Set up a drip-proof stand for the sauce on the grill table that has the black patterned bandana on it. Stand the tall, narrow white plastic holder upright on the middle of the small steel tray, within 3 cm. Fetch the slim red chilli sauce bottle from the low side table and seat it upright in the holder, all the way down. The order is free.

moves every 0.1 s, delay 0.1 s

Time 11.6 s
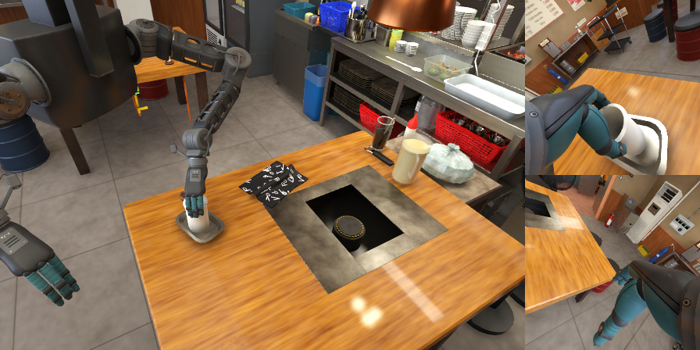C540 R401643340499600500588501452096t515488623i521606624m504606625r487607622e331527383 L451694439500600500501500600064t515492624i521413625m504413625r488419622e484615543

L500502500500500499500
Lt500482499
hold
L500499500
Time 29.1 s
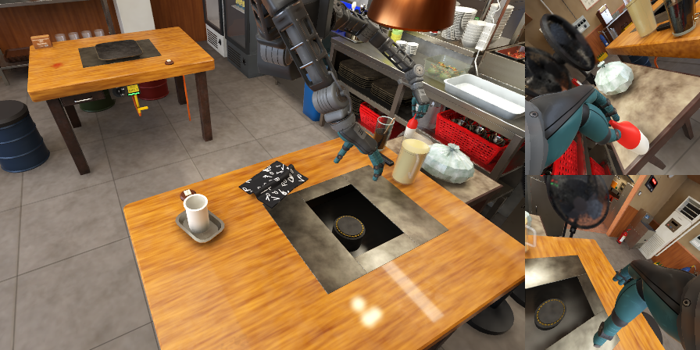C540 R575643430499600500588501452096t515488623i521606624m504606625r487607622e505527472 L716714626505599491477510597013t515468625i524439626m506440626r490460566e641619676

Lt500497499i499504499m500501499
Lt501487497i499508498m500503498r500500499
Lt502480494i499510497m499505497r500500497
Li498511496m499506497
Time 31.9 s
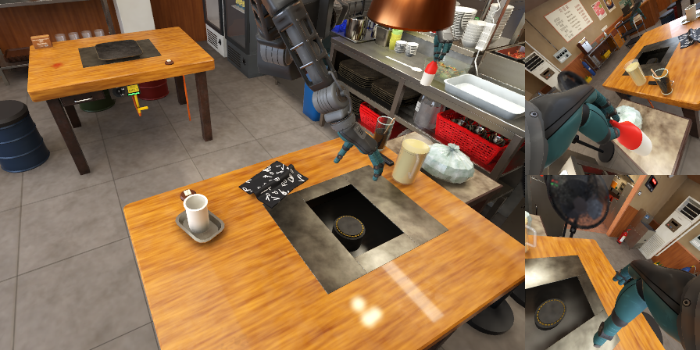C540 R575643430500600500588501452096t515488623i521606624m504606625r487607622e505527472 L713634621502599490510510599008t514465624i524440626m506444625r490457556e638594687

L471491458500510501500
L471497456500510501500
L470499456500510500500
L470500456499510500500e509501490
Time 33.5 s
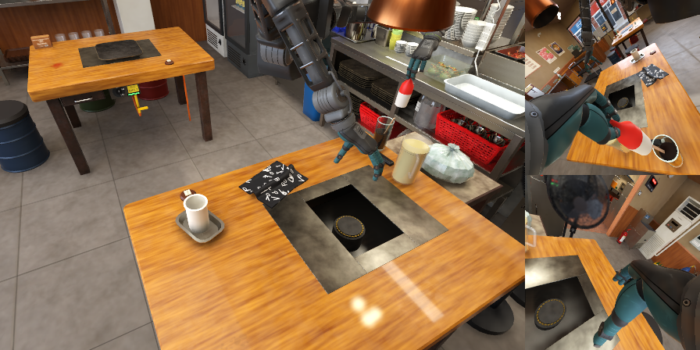C540 R575643430499600500588501452096t515488623i521606624m504606625r487607622e505527472 L655629553496600491563509577008t515465624i525440626m506444625r490457556e656597659

L457500470499507500500
L458500472500507500500
L461499475500506500500
L464499478500505500500
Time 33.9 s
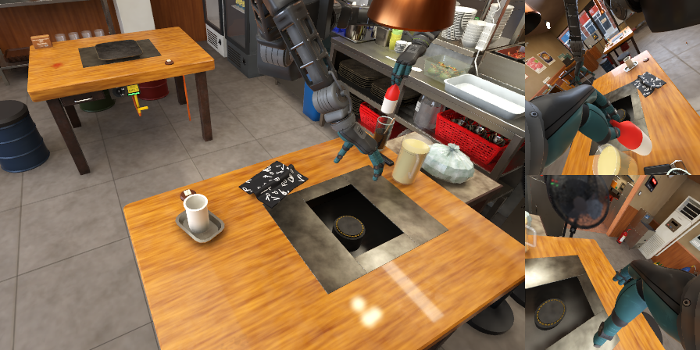C540 R575643430499600500588501452096t515488623i521606624m504606625r487607622e505527473 L636629540495600492571510570008t515465624i525440626m506444625r490457556e660598646

L470500482500504500500
L476500485499503500500
L486500491e501497490
hold
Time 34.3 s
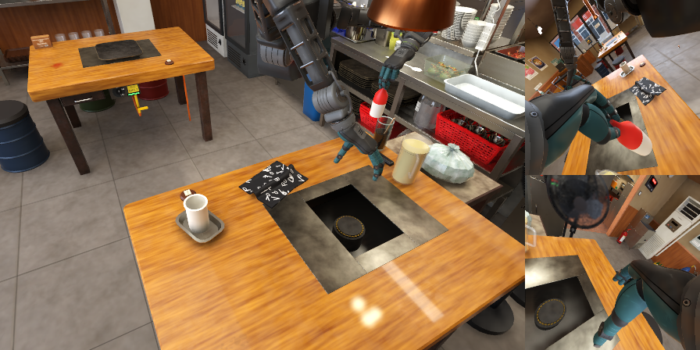C540 R575643430499600500588501452096t515488623i521606624m504606625r487607622e505527473 L623629532495600492575509565008t515465624i525440626m506444625r490457556e661598636

hold
hold
L500499500 B500499499
B498497495
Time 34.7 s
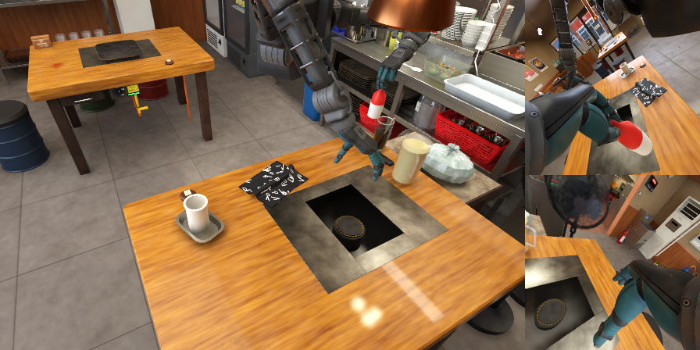C540 R575643430499600500588501452096t515488623i521606624m504606625r487607622e505527472 L622629531494599491575510565008t515465624i525440626m506444625r490457556e661597635

B494492487
B490486476
B487480466
B484474457
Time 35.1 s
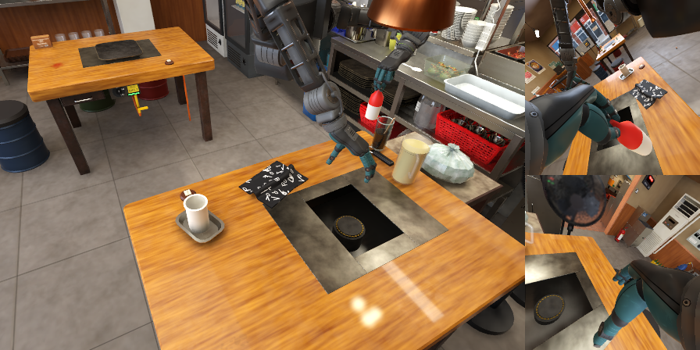C540 R566643427500600500586501449096t515488623i521606624m504606625r487607622e497527472 L617628527494599492578510562008t515465624i525440626m506444625r490457556e660597629

B481468449
B479462442
Lt503478492m499507497 B478456435
B478451430
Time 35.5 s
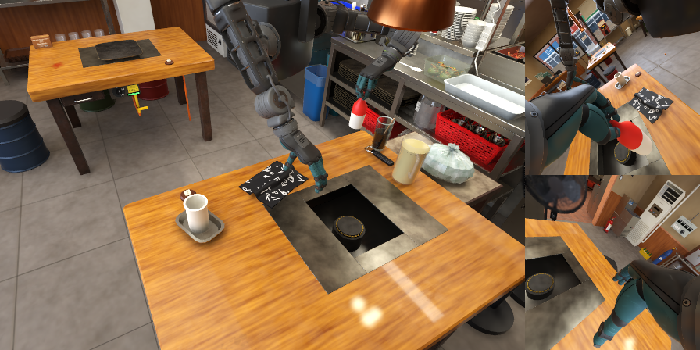C540 R530643417500600500578500437096t515488623i521606624m504606625r487607622e468527472 L594628508493599493586510550008t515465624i525440626m506444625r490457556e652597603

B480446425
B482442422
B484439419
B488437419
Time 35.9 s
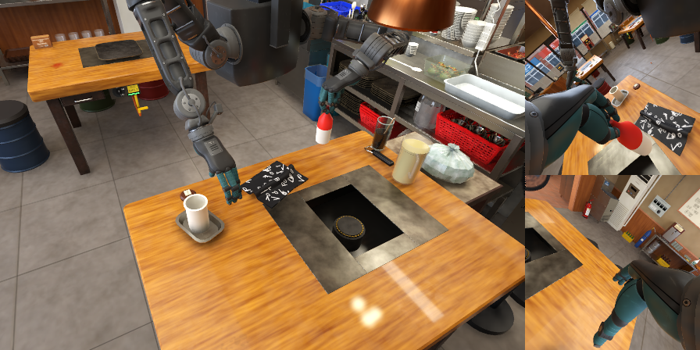C540 R474643409500600500562500421096t515488623i521606624m504606625r487607622e426527476 L557628483491599494595510530007t514465624i525440626m505444625r490457556e635597563

B492437419
B496439421
B500442424
B503446428
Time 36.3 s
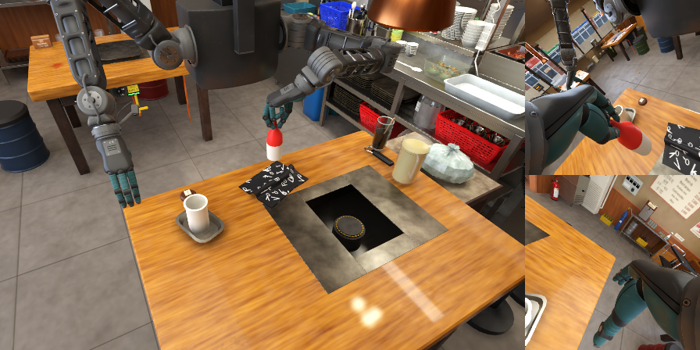C540 R413643407500600500541500409096t515488623i521606624m504606625r487607622e384527484 L512628459490599497599510506007t514465624i525440626m505444625r490457556e607597518

Li496517493 B505450433
B507456439
B508462447
B508469455
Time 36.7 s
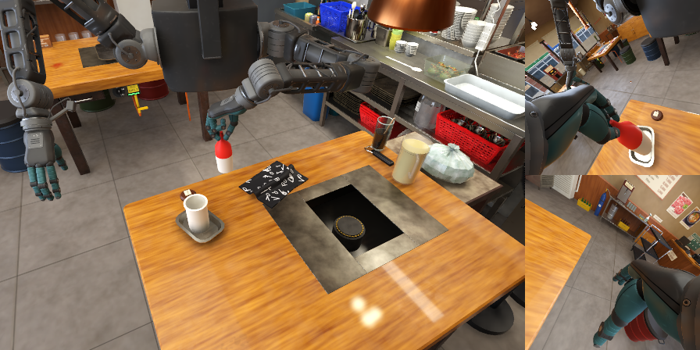C540 R372643413500600500523500403096t515488623i521606624m504606625r487607622e353527495 L478629446490599498599510487007t514465624i524440626m505444625r490457556e579597483

B508476464
B506483473
B504489483
B502495492
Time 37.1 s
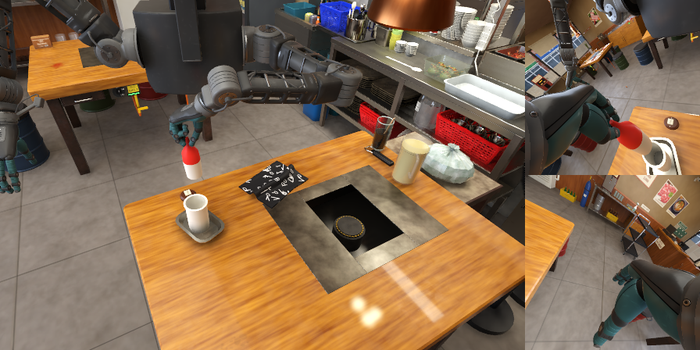C540 R345643419500600500511500401096t515488623i521606624m504606625r487607622e339527502 L455628438490599500596510475007t514465624i524440626m505445625r490457556e562597464

hold
hold
hold
hold
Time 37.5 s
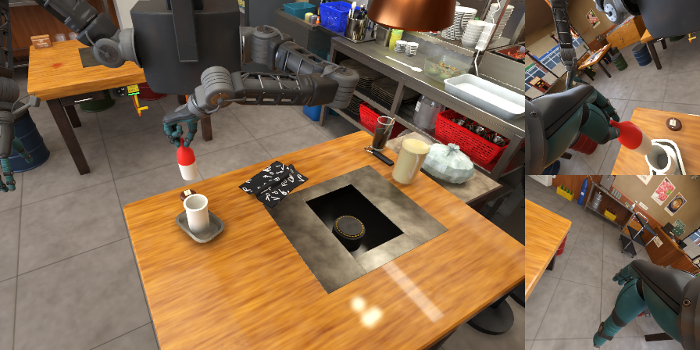C540 R341643420500600500509500400096t515488623i521606624m504606625r487607622e338527502 L451628437490599500596510473007t514465624i524440626m505445625r490457556e560597462

L501512500
L503525501499500501500
L504533502499500502500
L504535501498500502500
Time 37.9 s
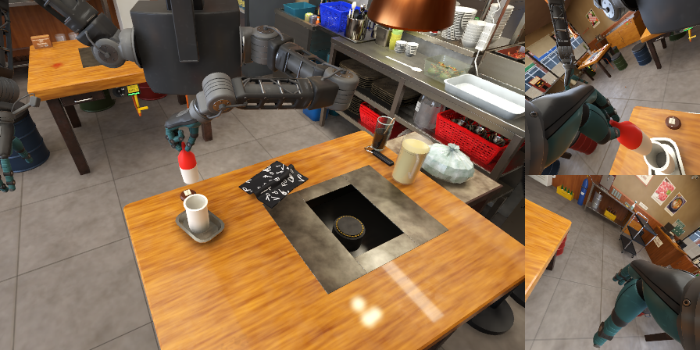C540 R341643420500600500509501400096t515488623i521606624m504606625r487607622e338527502 L452634437489599499596510473007t514465624i524440626m505445625r490457556e561600463

L504534501498500502500e505514508
L504531501e505511507
L503525500499500501500e504510506
L502519500499500501500e503508505
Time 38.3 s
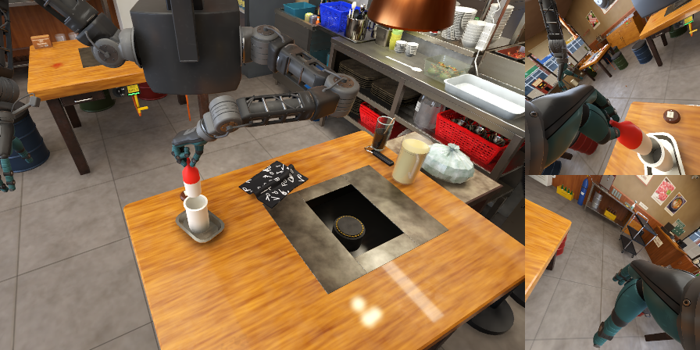C540 R341643420500600501509501400096t515488623i521606624m504606625r487607622e338527502 L453648438486599497595512473007t514465624i524440626m505445625r490457556e563607466

L501511500m500506498
hold
L501501500
hold
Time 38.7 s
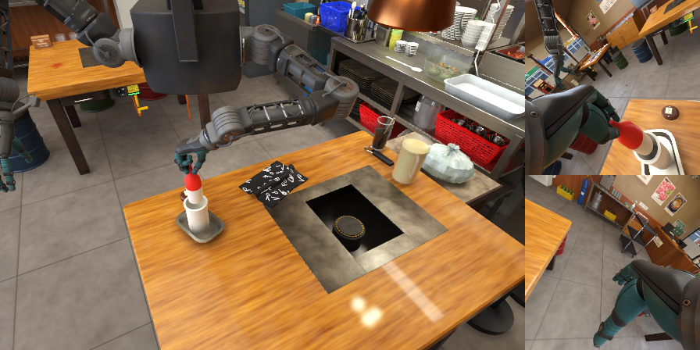C540 R341643420500600501509501400096t515488623i521606624m504606625r487607622e337527502 L454654438485599497595513472007t514465624i524440626m505445625r490457556e564609468

hold
hold
L498507500499500501500
L497516500498500502500
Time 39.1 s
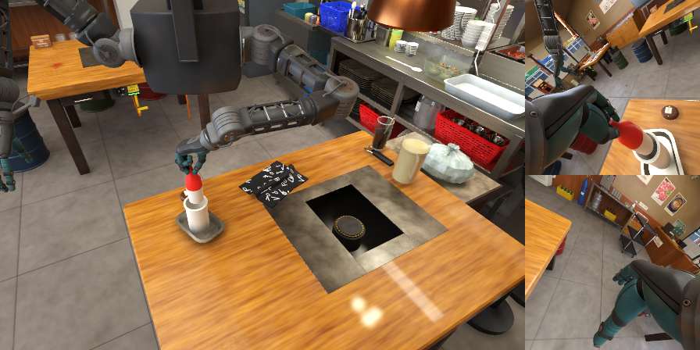C540 R341643420500600501509501400096t515488623i521606624m504606625r487607622e337527502 L454654438485599497595513472007t514465624i524440626m505445625r490457556e564609468

L498525500
L500530500
L500533500
L500533500
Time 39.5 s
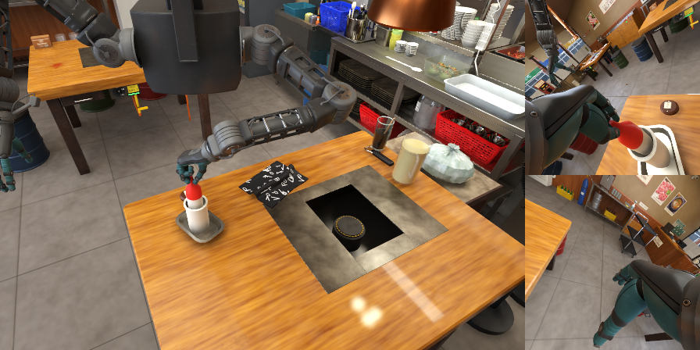C540 R341643420500600501509501400096t515488623i521606624m504606625r487607622e337527502 L453664438484599495595514472007t514465624i524440626m505445625r490457556e564614469

L500532500499500500500e497511502
L500531500e497510502
L500528500e496511502
L500525500e496510502
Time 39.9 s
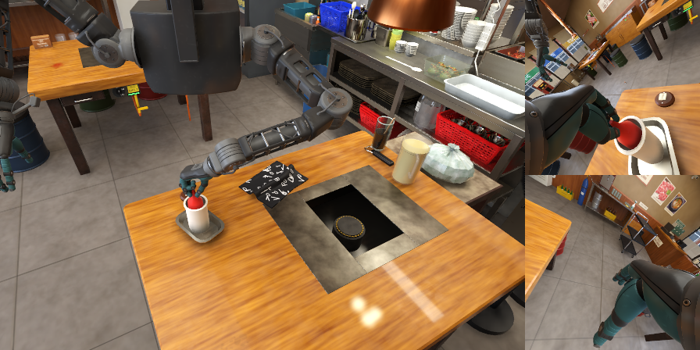C540 R341643420500600501509501400096t515488623i521606624m504606625r487607622e338527502 L453679438484599495595514472007t514465624i524440626m505445625r490457556e562620470

L500519500e497507501
L500513499
L500506500
hold
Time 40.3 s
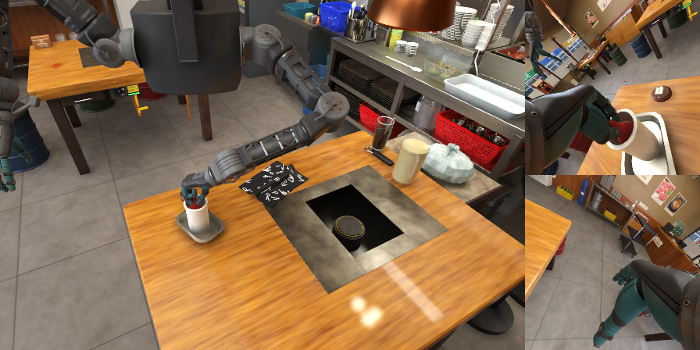C540 R341643420500600501509501400096t515488623i521606624m504606625r487607622e338527502 L453686438483598494595514472007t514465624i524440626m505445625r490457556e561623471

hold
L500500500
hold
hold
hold
L500500500
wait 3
Lt503480492
Lt501490497i499508497m500503499
Lt500501500i500499500m500499500
Lt500502500i500497500m500497500
Lt500504500i499496500m500495500
